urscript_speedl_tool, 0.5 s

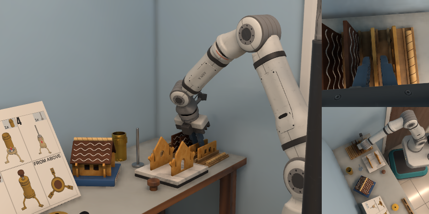R 129 512 1662, 27 88 39, 81 1 -59, 17. Camera 568, 0 22 97, 100 1 0

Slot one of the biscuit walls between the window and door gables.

speedl(in_tool([0.002, 0.000, -0.002, 0.00, 0.00, 0.00]), a=5)
rq_move(239)
